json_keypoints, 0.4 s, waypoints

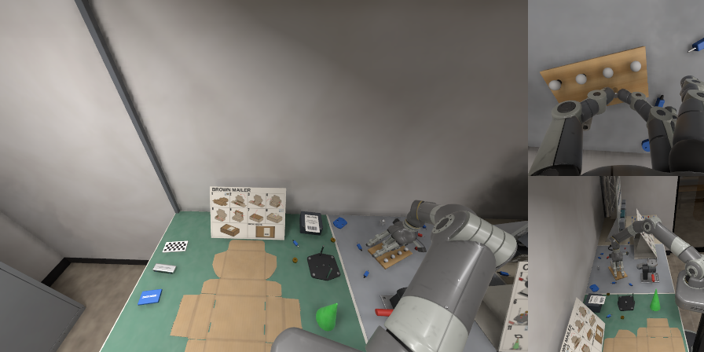R 669 -301 66, -3 6 -100, -41 91 7, 4, tips 0 -15 175, 30 107 171, 0 12 178, -30 99 175. Base. Camera 23 181 911, 75 22 -62, 28 -96 0
{"arm": {"points": [672.1, -308.4, 185.3, 674.0, -312.0, 64.8, 664.2, -290.2, 66.4], "thumb": [0.0, -14.9, 175.2], "index": [30.3, 106.7, 170.8], "middle": [0.0, 12.4, 177.6], "ring": [-30.3, 98.7, 175.0]}, "base": [0.0, 0.0, 0.000]}

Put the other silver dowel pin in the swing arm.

{"arm": {"points": [611.3, -322.3, 248.2, 612.6, -323.6, 127.8, 604.4, -305.4, 129.2], "thumb": [0.0, -2.9, 170.1], "index": [30.3, 100.8, 174.5], "middle": [0.0, -7.6, 168.7], "ring": [-30.3, 97.6, 175.6]}, "base": [0.2, 0.0, -0.001]}
